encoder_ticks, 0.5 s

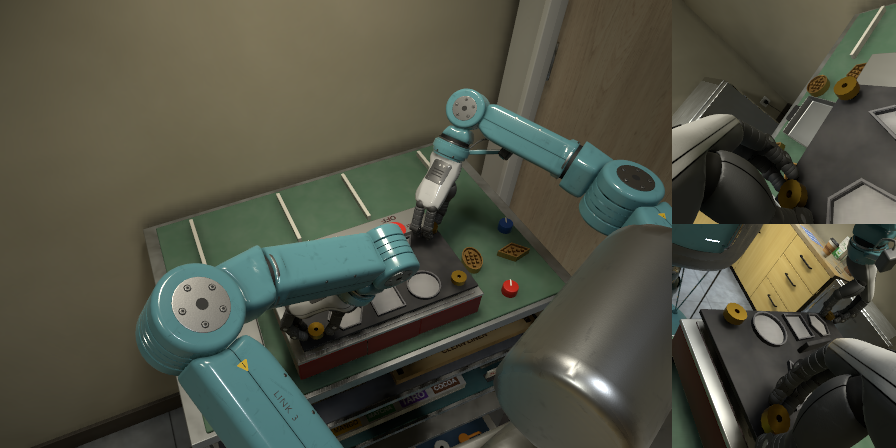R joints 105 16 -80 48 121 -95 -83, 591 -90 938, 0 0 -100, -48 88 0, 27, tips 15 25 125, 24 67 126, 7 67 125. L joints 137 26 -117 119 95 -101 153, 466 188 937, 0 1 -100, -34 -94 -1, 27, tips 16 -26 124, 24 -68 125, 7 -67 125. Torso joints 188. Base. Camera 14 309 1683, 64 -23 -73, -37 -93 -3
3243,2226,1139,2589,3423,969,1109,27,15,25,125,24,67,126,7,67,125,3603,2343,722,3398,3129,896,3790,27,16,-26,124,24,-68,125,7,-67,125,188,0,0,2048

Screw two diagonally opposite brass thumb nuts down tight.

3238,2323,1132,2771,3386,1126,1350,3,17,45,119,23,55,123,6,57,122,3625,2401,717,3486,3026,962,3639,5,16,-40,122,23,-60,124,6,-59,124,188,0,0,2048
